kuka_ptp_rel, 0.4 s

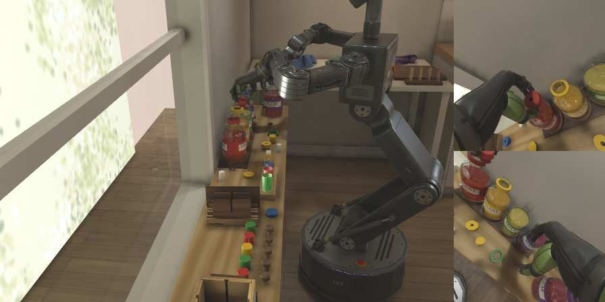R joints 93 26 -89 117 -119 73 -115, 428 21 225, -1 0 -100, 86 52 -1, 62, tips 15 8 124, 24 85 125, 6 85 125, -10 40 66, -22 39 60. L joints 100 73 -93 134 49 -85 82, 450 304 258, 18 6 -98, -92 -34 -19, 35, tips 15 -19 124, 24 -70 126, 6 -68 125, -10 -42 56, -22 -41 51. Torso joints 385. Base. Camera -291 1777 825, 44 -79 -44, -88 -47 -4

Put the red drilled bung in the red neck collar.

R: PTP_REL {A1 -6.18, A2 -11.96, A3 -5.12, A4 -5.32, A5 -8.68, A6 -3.59, A7 2.11}
R: GRIP(62.3)
L: PTP_REL {A1 -1.89, A2 8.06, A3 0.63, A4 -3.90, A5 -0.96, A6 8.09, A7 -8.39}
L: GRIP(20.0)
